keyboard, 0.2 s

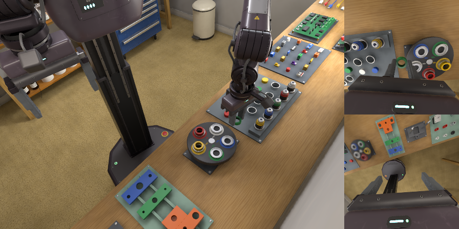R -249 323 338, 0 100 0, -83 0 -55, 110. L 151 635 501, 0 100 0, -82 0 -57, 30. Base. Camera 1581, -8 76 64, 99 10 0

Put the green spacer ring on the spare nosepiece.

R> a1 s1 L> a28 r1 s36 x30
